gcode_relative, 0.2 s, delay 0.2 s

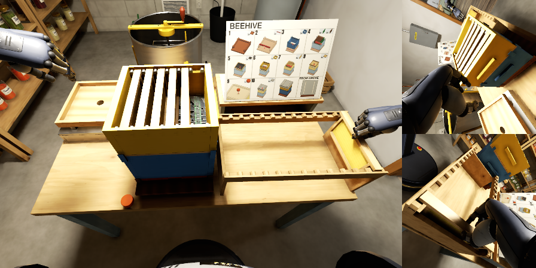R 474 -553 179, 17 0 -98, 0 100 0, 7, tips 15 31 124, 15 62 125, 7 44 69, -9 40 62, -21 40 56. L 528 335 401, 43 0 -91, -2 100 0, 22, tips 15 -21 124, 15 -73 126, 6 -44 74, -10 -40 66, -22 -39 59. Base. Camera 124 -3 701, 59 -2 -81, -3 -100 0

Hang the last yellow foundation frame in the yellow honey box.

T1 G91 G1 X-0.2 Y0.5 Z43.0 A0.0 B0.0 C0.0 S0.0
T1 M100 (middle) 0.1 0.0 -1.7
T1 M100 (ring) -0.9 0.8 -1.4
T1 M100 (little) -0.3 0.8 -1.3
